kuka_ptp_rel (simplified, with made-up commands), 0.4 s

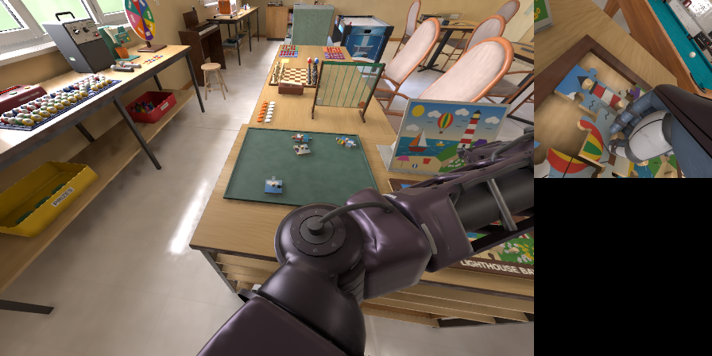R joints 70 139 -131 59 93 -50 94, -294 -640 51, 1 0 -100, -98 -22 -1, 5, tips 12 29 105, 20 47 105, 5 48 106, -8 35 51, -18 33 46. Torso joints 589. Base. Head -60 48. Camera 87 -72 509, 34 -58 -74, -87 -50 0

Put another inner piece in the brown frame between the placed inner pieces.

PTP_REL {A1 1.52, A2 -0.57, A3 -1.14, A4 -0.88, A5 -0.57, A6 0.36, A7 0.37}
GRIP(0.0)
